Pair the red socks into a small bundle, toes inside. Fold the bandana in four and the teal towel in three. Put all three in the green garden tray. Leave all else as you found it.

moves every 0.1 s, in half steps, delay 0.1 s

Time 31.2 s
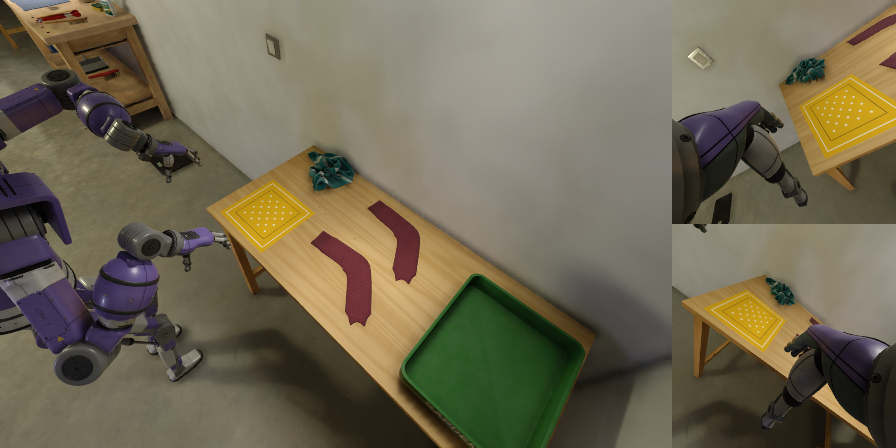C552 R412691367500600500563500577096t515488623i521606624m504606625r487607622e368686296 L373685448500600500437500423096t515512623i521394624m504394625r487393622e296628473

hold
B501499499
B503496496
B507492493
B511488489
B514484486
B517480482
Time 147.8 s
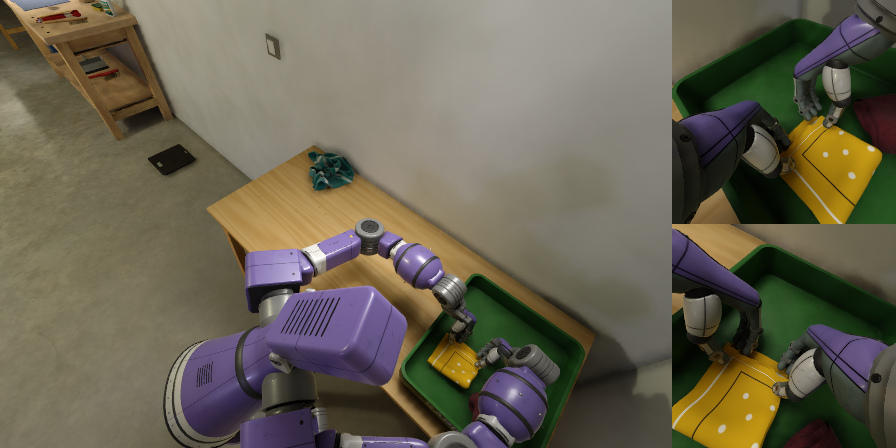C552 R617738312463592491563532571020t515529624i521564625m504564625r487565622e565688252 L602738326489589455410472467020t515471624i521436625m504436625r487435622e533700394

R513482509524500470500 L512482511524500467500
R510468507524500470500 L509466509524500470500
R506446505524500470500 L506446505524500470500
R502428501524500472500 L503428499522500471500e505458496
R496408498522500471500e481476445 L497410496522500471500e504448493
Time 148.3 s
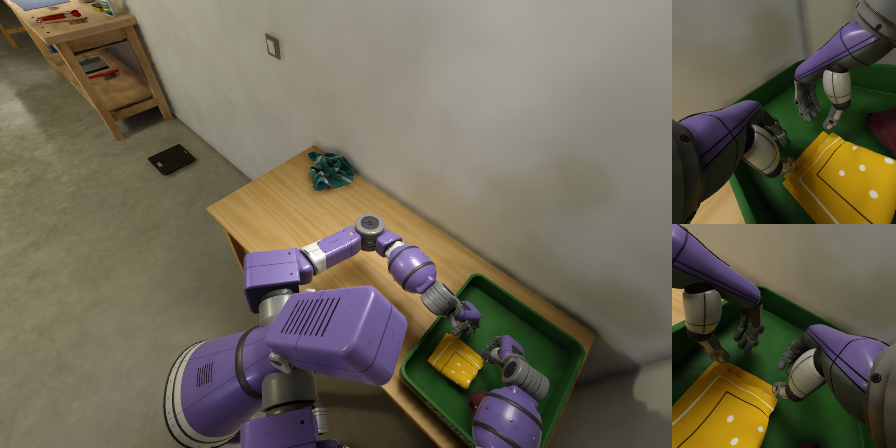C552 R620729315489599513567497575020t515529624i521564625m504564625r487565622e562689235 L606729329515596476407506464020t515471624i521436625m504436625r487435622e533695395

R492404494521500472500e481472450 L494404495521500472500e503444490
R494436495514500482500 L494436495513500484500e501464494
R499478497 L496478498e503490495
R502500501
L502502501500500500500
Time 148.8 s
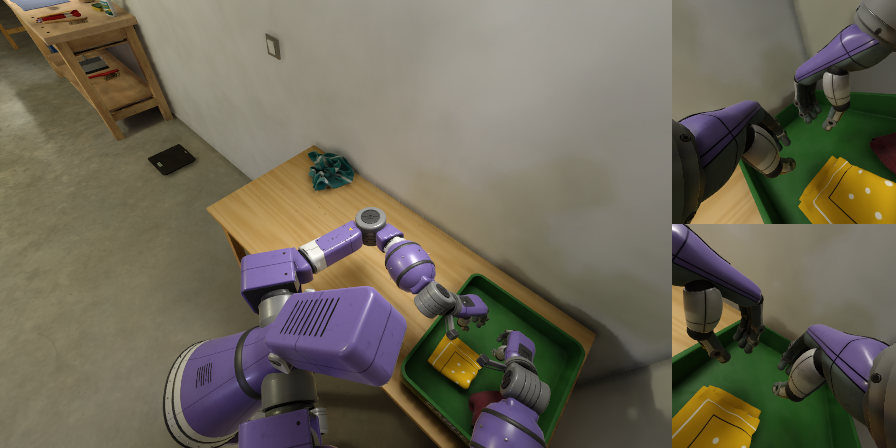C552 R620714314505597525565478573020t515529624i521564625m504564625r487565622e559684225 L605714329530595487409524466020t515471624i521436625m504436625r487435622e533685393

L500498500
hold
hold
hold
hold
hold
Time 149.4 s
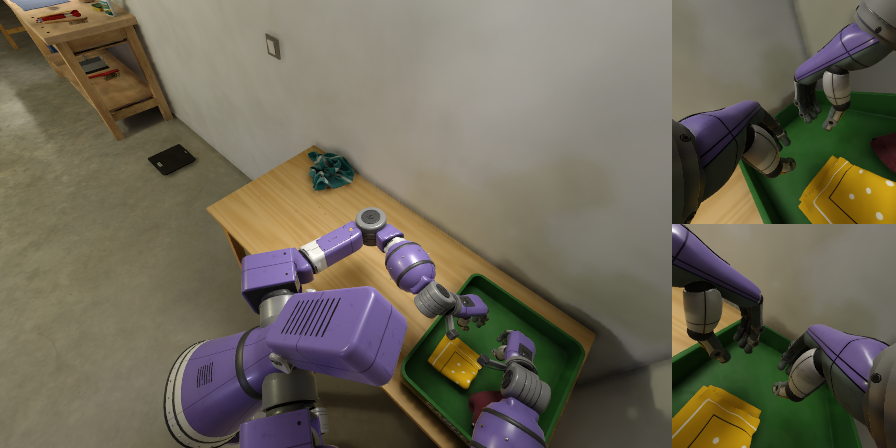C552 R620714315505597525565478573020t515529624i521564625m504564625r487565622e559685225 L605714329530595487409524466020t515471624i521436625m504436625r487435622e533686393

L502502501
hold
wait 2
R506498501496510503500t500495500i500506500m500506500r500506500 L484486539498508499500t500506500i500495500m500494500r500495500
R515496501494520504500t500489500i500511500m500511500r500511500 L469472578496516495500t500511500i500489500m500488500r500489500
R519492503491526504500t500484500i500516500m500516500r500514500 L460464601492518494500t500515500i500485500m500484500r500489500e409500602
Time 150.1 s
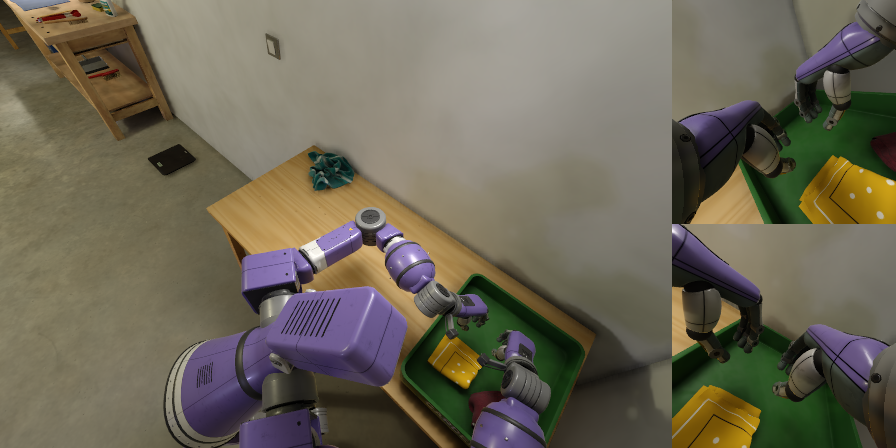C552 R621714314505597524567479572021t515528624i521565625m504565625r487566622e559684226 L605713331530595487409524468021t515471624i521435625m504435625r487434622e531686396

R517494502491526504500r500512500 L461466594491520495500r500489500
R519494498491526504500 L463464594491520495500t500507500
R518498500490524506500 L462466595493520496500
R517494502491524504500 L462466595493518496500
R517496502491526504500 L462466595491518495500
